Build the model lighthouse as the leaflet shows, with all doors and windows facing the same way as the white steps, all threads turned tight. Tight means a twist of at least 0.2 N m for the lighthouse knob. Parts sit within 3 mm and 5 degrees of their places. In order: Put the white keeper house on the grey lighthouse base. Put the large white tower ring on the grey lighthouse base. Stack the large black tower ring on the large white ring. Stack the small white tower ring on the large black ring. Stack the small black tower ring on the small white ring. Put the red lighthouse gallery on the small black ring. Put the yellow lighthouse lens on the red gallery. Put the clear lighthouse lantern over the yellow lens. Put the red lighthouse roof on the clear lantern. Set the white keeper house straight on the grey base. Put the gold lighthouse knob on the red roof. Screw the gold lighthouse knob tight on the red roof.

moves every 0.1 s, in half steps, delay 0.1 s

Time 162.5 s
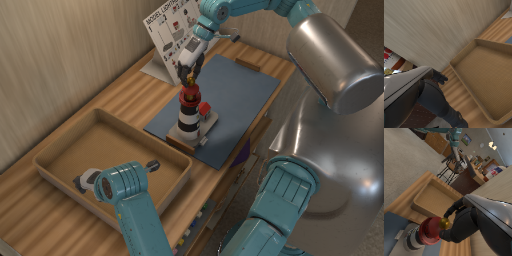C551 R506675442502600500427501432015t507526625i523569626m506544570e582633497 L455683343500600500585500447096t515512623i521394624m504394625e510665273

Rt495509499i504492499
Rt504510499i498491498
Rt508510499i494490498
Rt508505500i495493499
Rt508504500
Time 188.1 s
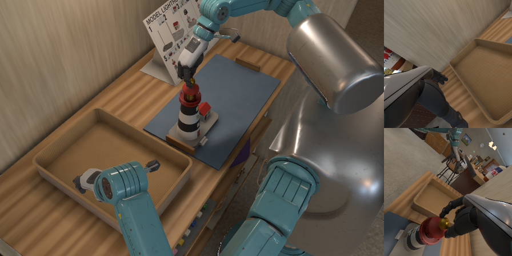C551 R506675442502600500427501432002t499535625i531560625m506544570e582633497 L455683343500600500585500447096t515512623i521394624m504394625e510665273

Ri495494498
Rt508503500i495494498
Rt509504499i494495498
Rt510504498i493495497
Rt511505498i493494497
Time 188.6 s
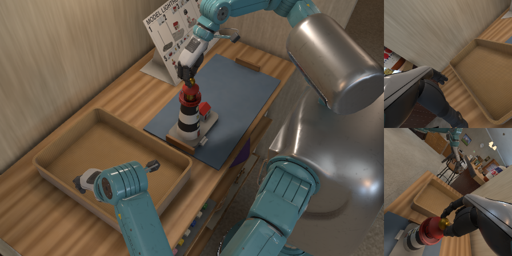C551 R506675442502600500427501432004t503534625i526562626m506544570e582633497 L455683343500600500585500447096t515512623i521394624m504394625e510665273

Rt511506498i493493498
R500500500t510508498i494492498
Rt509509498
Rt505500500i498501500
Rt503497500i499503500
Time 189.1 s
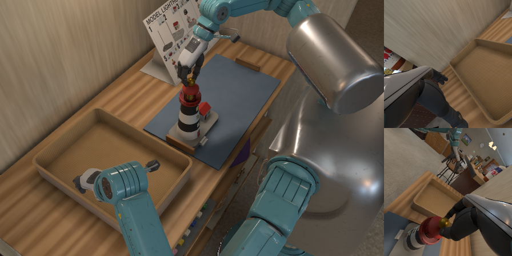C551 R506675443502600500427501432010t513529625i515565626m506544570e582633497 L455683343500600500585500447096t515512623i521394624m504394625e510665273

Rt502496499i499505500
Rt499497499i501504499
R500500500t492499499i508501499
Rt485504500i513496500
Rt484508500i515493500
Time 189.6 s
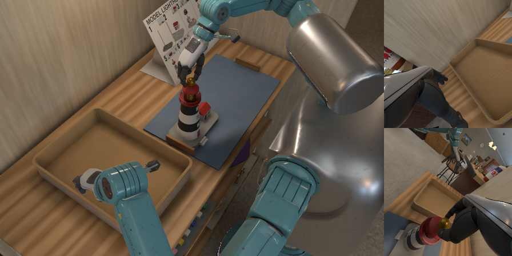C551 R506675442502600500427501432016t510526624i520570625m506544570e582633497 L455683343500600500585500447096t515512623i521394624m504394625e510665273

Rt490509500i509492500
Rt499509500i502492499
Rt506510499i495490498
Rt508510499i494490498
Rt508505500i495493499
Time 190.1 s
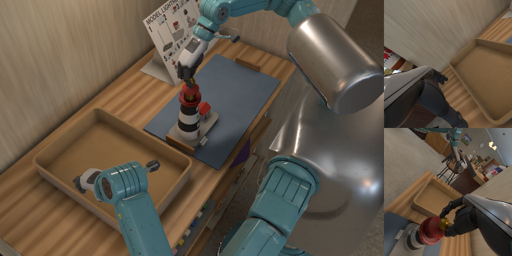C551 R506675442502600500427501432000t500537624i530560625m506544570e582633497 L455683343500600500585500447096t515512623i521394624m504394625e510665273

Rt508504500i495494498
Rt509503499
Rt510504498i494495497
Rt511504498i493495497
Rt511505498i492494497
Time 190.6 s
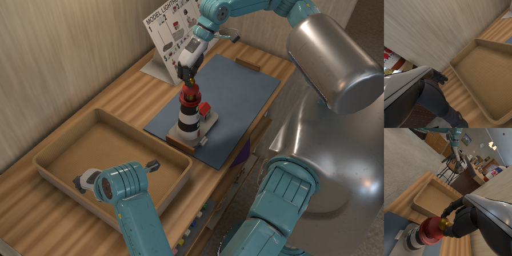C551 R506675442502600500427501432006t504533624i525563625m506544570e582633497 L455683343500600500585500447096t515512623i521394624m504394625e510665273

Rt511507498i493493498
Rt510508498i495492498
hold
Rt504498500i499502500
Rt502495500i499505500
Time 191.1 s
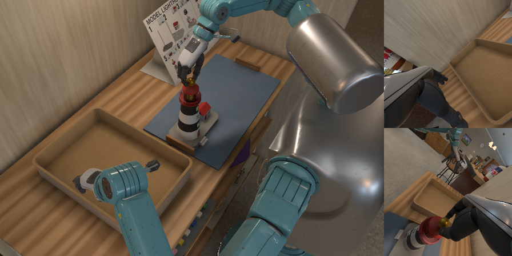C551 R506675443502600500427501432010t514530625i515565625m506544570e582633497 L455683343500600500585500447096t515512623i521394624m504394625e510665273

Rt501496500i500505500
Rt495498500i505503500
Rt488502500i512498500
Rt483507500i515493500
Rt487509500i512491500
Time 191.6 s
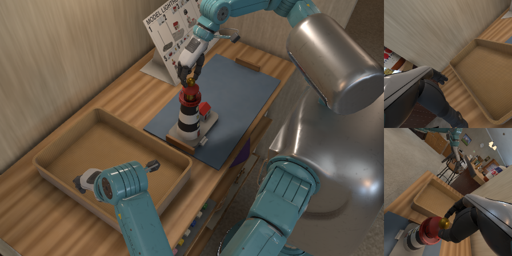C551 R506675442502600500427501432016t507526625i523569626m506544570e582633497 L455683343500600500585500447096t515512623i521394624m504394625e510665273

Rt495509499i504492499
Rt504510499i497491498
Rt508510499i494490498
Rt508505500i495493499
Rt508504500
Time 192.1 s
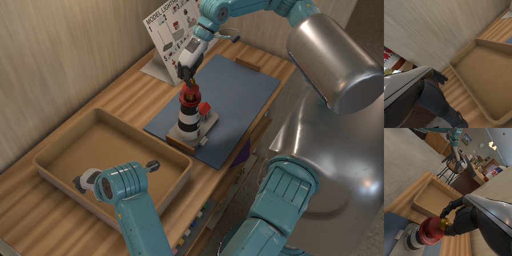C551 R506675442502600500427501432000t500537624i529560625m506544570e582633497 L455683343500600500585500447096t515512623i521394624m504394625e510665273

Rt508503500i495494498
Rt509503499i494495497
Rt511504498i493495497
Rt512505498i493494497
Rt512506498i493494498
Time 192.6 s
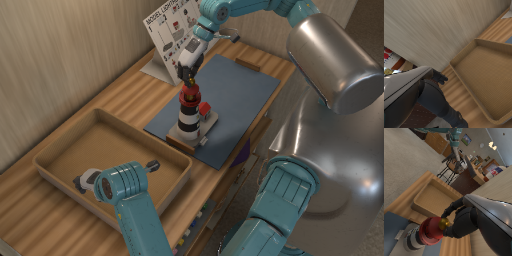C551 R506675442502600500427501432006t505532624i524563626m506544570e582633497 L455683343500600500585500447096t515512623i521394624m504394625e510665273

Rt511507498i494492498
Rt510509498i496492498
Rt505499500i497501500
Rt504496500i498504500
Rt503495500i499505500
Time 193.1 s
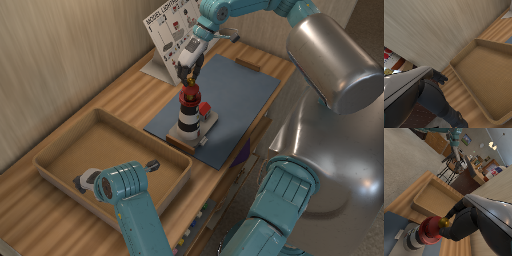C551 R506675443502600500427501432012t513529625i515566626m506544570e582633497 L455683343500600500585500447096t515512623i521394624m504394625e510665273

Rt499497500i503503500
Rt490500500i509500500
Rt484505500i514495500
Rt484508499i514492499
Rt492509499i508492499
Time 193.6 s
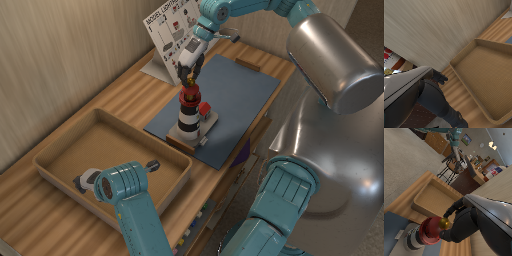C551 R506675442502600500427501432013t503527625i526567626m506544570e582633497 L455683343500600500585500447096t515512623i521394624m504394625e510665273

Rt501510500i500492499
Rt507510500i495491499
Rt508509499i494491498
Rt508505500i495493498
Rt508504500i495494498
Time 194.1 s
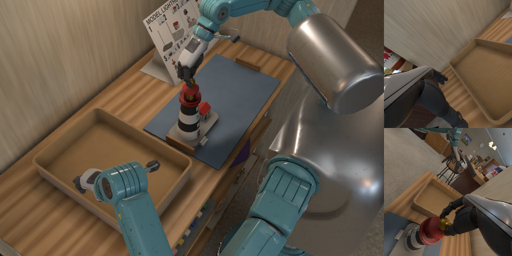C551 R506675442502600500427501432000t500537624i529560626m506544570e582633497 L455683343500600500585500447096t515512623i521394624m504394625e510665273

Rt509503499i494494497
Rt511503499i494495497
Rt512503498i493494497
Rt512504498i493494497
Rt512505499i493493498
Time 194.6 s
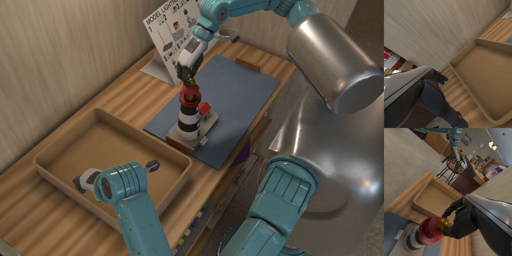C551 R506675443502600500427501432005t505534624i522564625m506544570e582633497 L455683343500600500585500447096t515512623i521394624m504394625e510665273

Rt512506499
hold
Rt507496500i499503500
Rt505493500i499507500
R504500496t502493500i500506500
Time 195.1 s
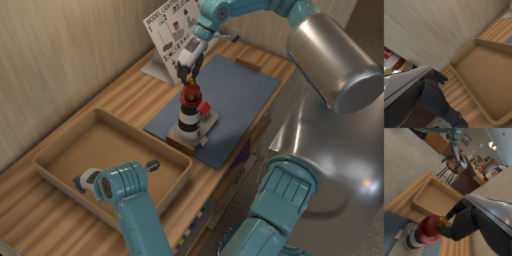C551 R506675443502600500427501432008t512531624i515564625m506544570e582633497 L455683343500600500585500447096t515512623i521394624m504394625e510665273

Rt494497500i506502500
Rt486503500i512497500
Rt484507500i515493500
Rt489509500i511492500
Rt497509500i503492499
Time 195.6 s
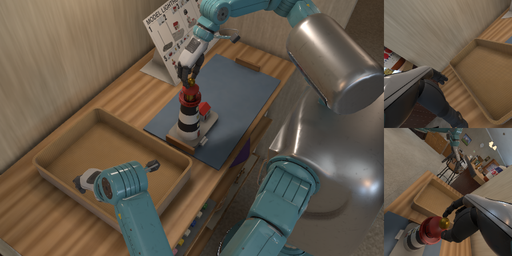C551 R506675442502600500427501432013t502528625i527567626m506544570e582633497 L455683343500600500585500447096t515512623i521394624m504394625e510665273

Rt505510499i497491498
Rt508510499i494490498
Rt508505500i495493499
Ri495494498
Rt509503500i495494498
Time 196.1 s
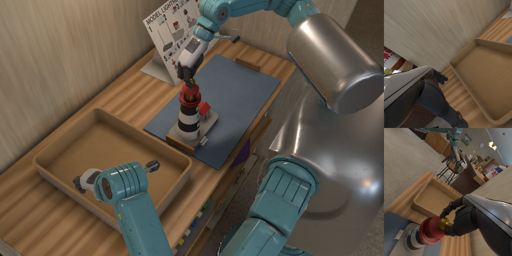C551 R506675442502600500427501432001t501536625i528561626m506544570e582633497 L455683343500600500585500447096t515512623i521394624m504394625e510665273

Rt510503499i494494497
Rt511503498i493494497
Rt512504498i492494497
Rt512505498i493493497
Rt512507498i494492497
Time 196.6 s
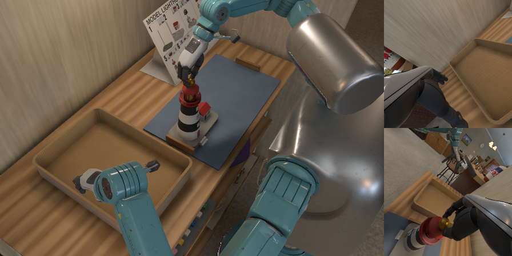C551 R506675442502600500427501432008t506532624i521565626m506544570e582633497 L455683343500600500585500447096t515512623i521394624m504394625e510665273

Rt511508498i497491498
Rt507497500i498502500
Rt506494500i499505500
Rt504494500i499505500
Rt497497500i504503500
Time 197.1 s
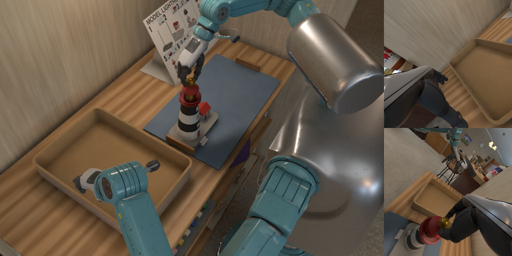C551 R506675442502600500427501432015t516526624i515569625m506544570e582633497 L455683343500600500585500447096t515512623i521394624m504394625e510665273

Rt488501500i510499500
Rt484506500i515494500
Rt485508500i513492500
Rt494509500i506492499
Rt502510500i498491499
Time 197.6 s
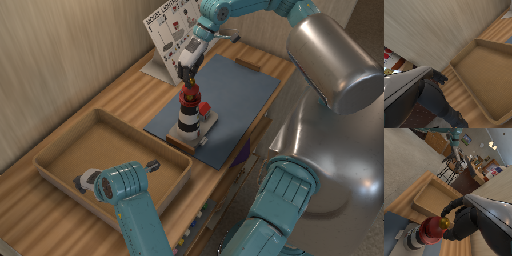C551 R506675442502600500427501432007t497532624i532563625m506544570e582633497 L455683343500600500585500447096t515512623i521394624m504394625e510665273

Rt508511500i494490498
Rt509506500
Ri496493498
Rt508504500i495494498
Rt509503499i494494497
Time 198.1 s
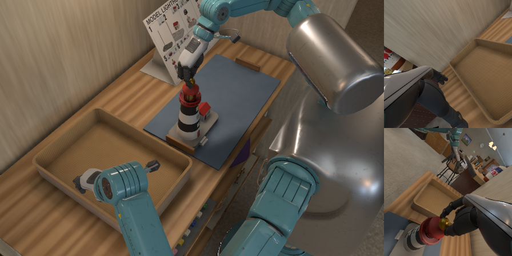C551 R506675442502600500427501432001t501536624i529561626m506544570e582633497 L455683343500600500585500447096t515512623i521394624m504394625e510665273

Rt511503498i493494497
Rt512503498i493494497
Rt513504499i493494498
Rt513504499i494493498
Ri495492498
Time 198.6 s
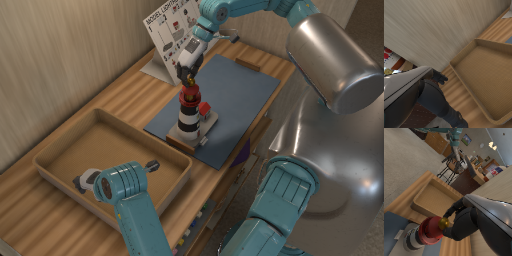C551 R506675443502600500427501432006t507533624i518565626m506544570e582633497 L455683343500600500585500447096t515512623i521394624m504394625e510665273

Rt508496501i496501500
Rt506494501i498505500
Rt505492500i499507500
R502500498t500495500i502504500
Rt492499500i508501500
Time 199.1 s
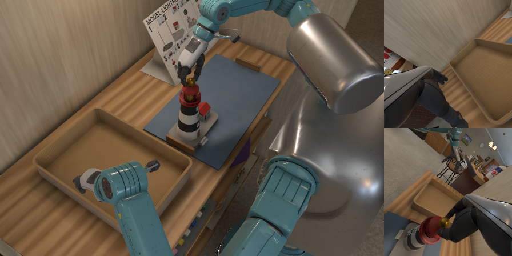C551 R506675442502600500427501432016t515526624i515570625m506544570e582633497 L455683343500600500585500447096t515512623i521394624m504394625e510665273

Rt485504500i513496500
Rt484508500i515492500
Rt490509500i509492500
Rt499509500i501492499
Rt506511499i495490498
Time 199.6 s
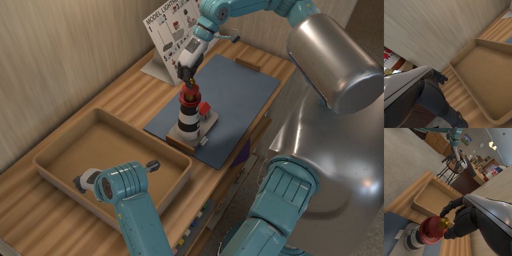C551 R506675442502600500427501432006t497532625i532562626m506544570e582633497 L455683343500600500585500447096t515512623i521394624m504394625e510665273

Rt508510499i494490497
Rt508504500i495493498
Rt508503500
Rt509503499i495494497
Rt510503499i494494498
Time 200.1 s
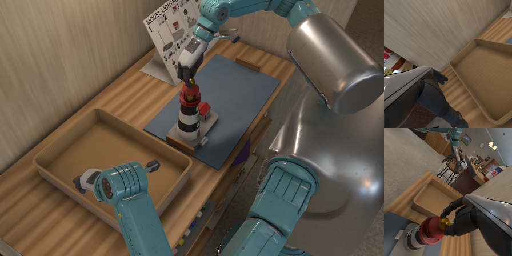C551 R506675442502600500427501432002t502536624i528561626m506544570e582633497 L455683343500600500585500447096t515512623i521394624m504394625e510665273

Rt511503498i492495497
Rt512504499i492494498
Rt512504498i493493497
Rt512505499i495492498
hold
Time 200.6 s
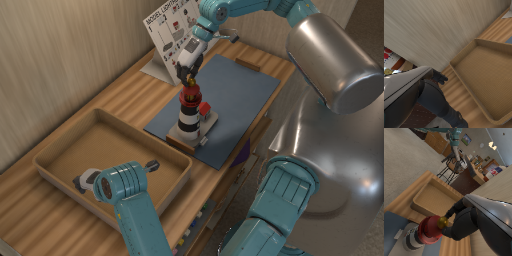C551 R506675443502600500427501432005t510534623i517563625m506544570e582633497 L455683343500600500585500447096t515512623i521394624m504394625e510665273

Rt506494501i498504501
Rt504491501i499508501
Rt502491501
Rt495496500i505503499
Rt488502500i512499500
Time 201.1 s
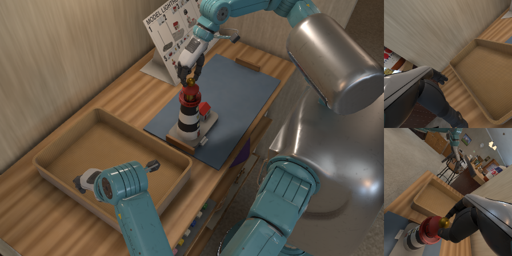C551 R506675442502600500427501432016t515526625i515569626m506544570e582633497 L455683343500600500585500447096t515512623i521394624m504394625e510665273

Rt484507500i515494500
Rt488509500i512492500
Rt495509499i504492499
Rt504510499i498491498
Rt508510499i494490498
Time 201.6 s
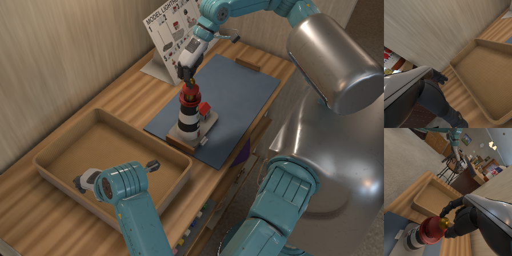C551 R506675442502600500427501432003t498535624i531561625m506544570e582633497 L455683343500600500585500447096t515512623i521394624m504394625e510665273

Rt508505500i494492498
Rt508503500i495493498
Ri495494498
Rt509503499i494494497
Rt511503499i493495497
Rt512503498i492494497
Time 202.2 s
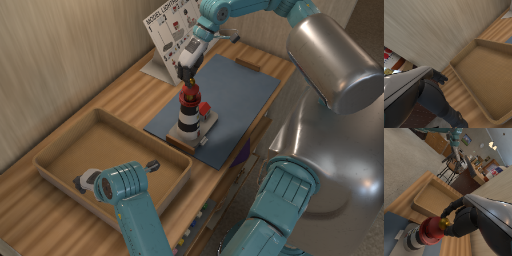C551 R506675442502600500427501432003t502536624i526563626m506544570e582633497 L455683343500600500585500447096t515512623i521394624m504394625e510665273

Rt513504499i493493498
Rt512504499i494492498
Rt511505499
Rt506495501i498503500
Rt505492501i499507501
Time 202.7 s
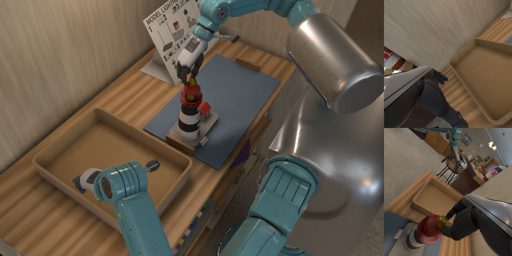C551 R506675443502600500427501432003t512535623i515561625m506544570e582633497 L455683343500600500585500447096t515512623i521394624m504394625e510665273

Rt504491501i499509501
Rt499495500i503504500
Rt490499500i509500500
Rt484505500i514495500
Rt485508500i514492500
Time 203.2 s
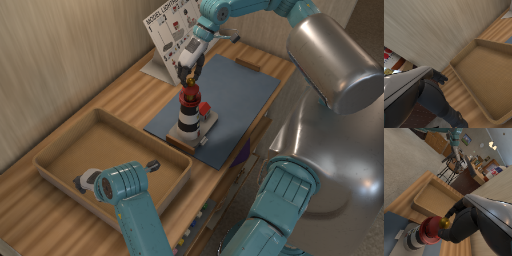C551 R506675442502600500427501432016t509525625i521569626m506544570e582633497 L455683343500600500585500447096t515512623i521394624m504394625e510665273

Rt492509499i508492499
Rt501510499i500492498
Rt507510499i495491498
Rt508509500i494491498
Rt507504500i495493498
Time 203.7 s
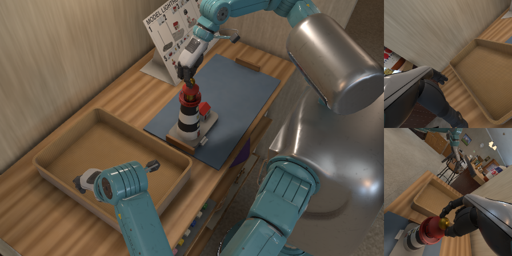C551 R506675442502600500427501432000t501537624i530560625m506544570e582633497 L455683343500600500585500447096t515512623i521394624m504394625e510665273

Rt508503500i495494498
Rt509503499i494494498
Rt510503499i493494498
Rt512503498i493494497
Rt513504498i493494497
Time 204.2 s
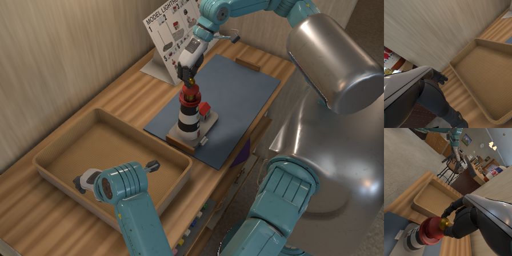C551 R506675442502600500427501432004t503535624i524563626m506544570e582633497 L455683343500600500585500447096t515512623i521394624m504394625e510665273

Rt513504498i494493497
Ri495492498
Rt509505499
Rt505501500i499497499
Rt503494501i499505500
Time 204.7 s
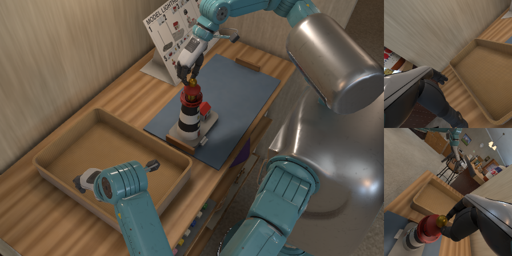C551 R505675443502600500427501432004t513534623i515561625m506544570e582633497 L455683343500600500585500447096t515512623i521394624m504394625e510665273

Rt504491501i499509501
Rt503492501
hold
Rt499498500
Ri501501500
Rt500501500i500499500
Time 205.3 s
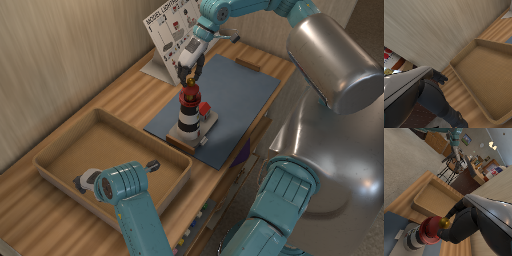C551 R506675442502600500427501432018t515525624i515570626m506544570e582633497 L455683343500600500585500447096t515512623i521394624m504394625e510665273

Rt500499500i500499500m500500502
Rm500499504
hold
Rt500501500m500500502
R502500498t500501500m500500501
hold
R502500498
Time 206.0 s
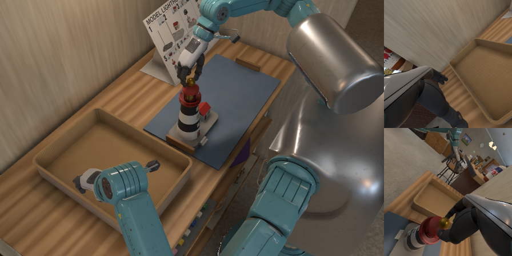C551 R506675442502600500427501432017t515525624i515570626m506543574e582633497 L455683343500600500585500447096t515512623i521394624m504394625e510665273

hold
Rt500504500i500494500
hold
Rt500504500i500493499
Rt501500500i500496499
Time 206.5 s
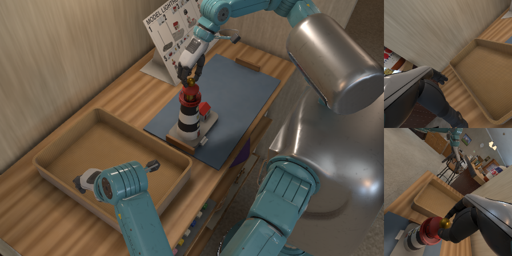C551 R506675442502600500427501432012t515527624i515566626m506543574e582633497 L455683343500600500585500447096t515512623i521394624m504394625e510665273

Rt501514496i502483495m500500499
Rt503528490i506470488m500500497
Rt504538483i508462481
Rm500500497
R502498500500506500500t504537483i508462480m500500497
R502498498500514500500m500500497
R502498498500520500500m500500497
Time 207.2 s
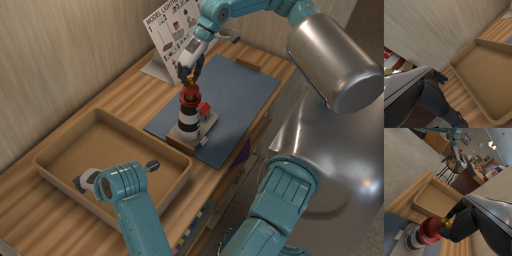C551 R506675442502600499425501434009t514530624i515564625m507543569e583632497 L455683343500600500585500447096t515512623i521394624m504394625e510665273

R502498500500520500500e510480497
R502498500500520500500m500500497
R502498500500520500500t508534485i507465483m500500497
R502498500500520500500t509535484i507464482m500500497
R500498500500518500500t510537483i507463481m500501498
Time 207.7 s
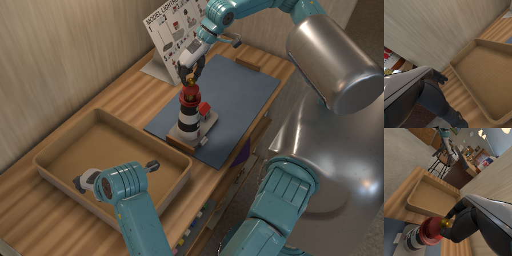C551 R506675442502600499414501448009t511530624i515564625m507543565e585628497 L455683343500600500585500447096t515512623i521394624m504394625e510665273

R500500500500518500500t511537483
R500498502500518500500m500501499
R500498502500516500500
R500498502500512500500
R500498502500508500500
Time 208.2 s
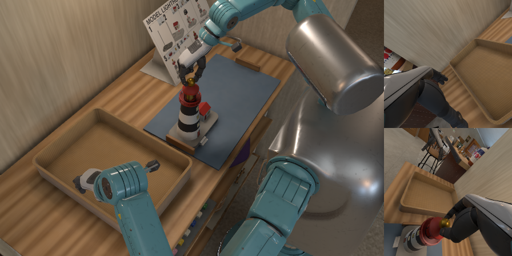C551 R506675442502600498408501462009t511530624i516563625m507545563e586626496 L455683343500600500585500447096t515512623i521394624m504394625e510665273

R500498502500506500500e503484494
R500498502502506500500t512537482e501486494
R500498502502508500500
R500500502500508500500
R500498502500508500500t513537482
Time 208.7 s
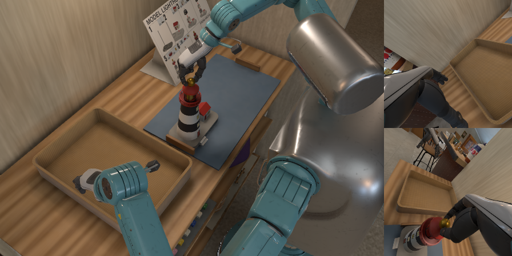C551 R506675442501600498406501467009t511530624i517563626m507545563e586624495 L455683343500600500585500447096t515512623i521394624m504394625e510664273

R500498500500506498500
R500498500500506498500
R500498500500506500500
R502498500502508500500
R502498500502508500500
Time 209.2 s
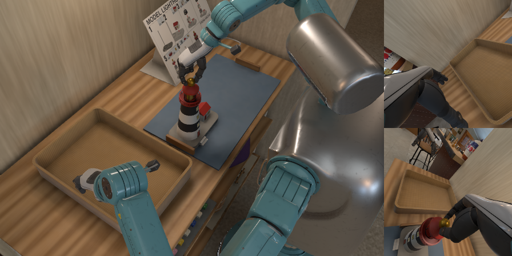C551 R506675442502600498404501472009t513530624i517563626m507545563e586623495 L455683343500600500585500447096t515512623i521394624m504394625e510665273

R500500500500506500500
R500498500500506500500t513538482
R500498500500508500500
R500498500500508500500
R502498498500506500500
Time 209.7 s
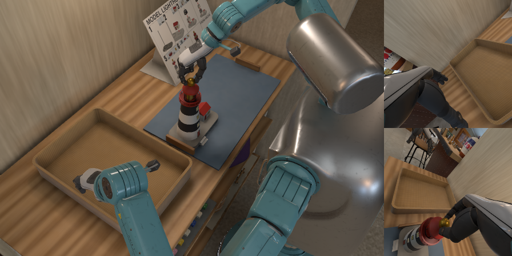C551 R506675442501600498403501477010t514529624i517563625m507545563e586622494 L455683343500600500585500447096t515512623i521394624m504394625e510664273

R502500498500506498500
R502500498500508498500
R500498500500508500500
R502498500502506500500
R502500500500506500500t511538481i507464481
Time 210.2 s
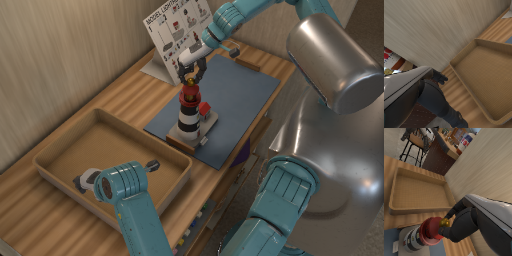C551 R506675442501600498401501483010t515529624i516563625m507545563e586620493 L455683343500600500585500447096t515512623i521394624m504394625e510664273

R500500500500508500500
R500498500500510500500
R500498500500514498500i508465482e499482486
R502498498500516500500
R502498498500512500500
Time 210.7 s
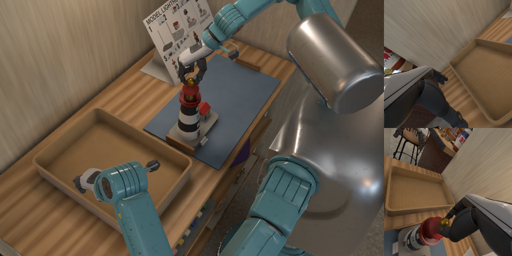C551 R506675442502600498400501491009t519529624i515563625m507545563e587618491 L455683343500600500585500447096t515512623i521394624m504394625e510665273

R500498498500508500500t507537482
R500498500500508500500
R500498500500508500500
R500498498500508500500
R500498498500510500500t506537482
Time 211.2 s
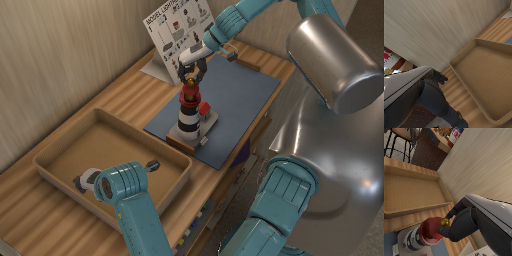C551 R506675442501600498400501498009t519529624i515563625m507545563e586617490 L455683343500600500585500447096t515512623i521394624m504394625e510665273

R500498498500514498500
R500498500502518498500
R500498500502520500500
R500498500500518500500
R500498500500512500500
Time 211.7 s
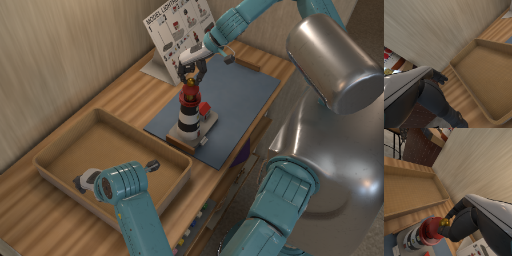C551 R506675442501600498401501511009t517530624i515563625m507545563e585614488 L455683343500600500585500447096t515512623i521394624m504394625e510665273

R500498500500508500500t506537482
R500498500500508500500
R500498500500508500500
R500498500500508500500
R500498500500508500500
